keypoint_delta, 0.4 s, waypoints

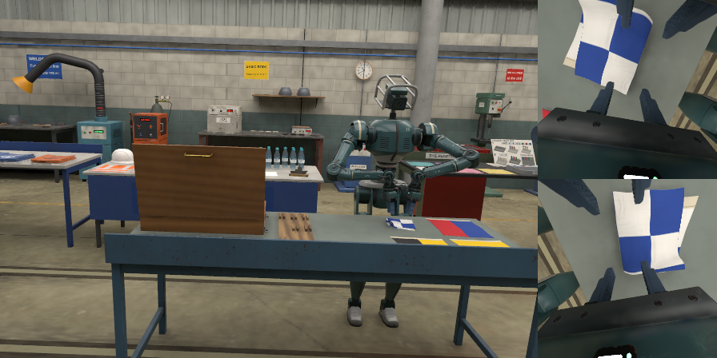R 705 612 2173, 13 99 -6, 0 -6 -100, 46. L 806 611 2166, -15 99 -7, 2 7 100, 46. Base. Camera 663, 1 20 98, 100 -3 0

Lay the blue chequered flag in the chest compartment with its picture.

R499498492502496515502504514 L499498492500495515500504514 B500500500
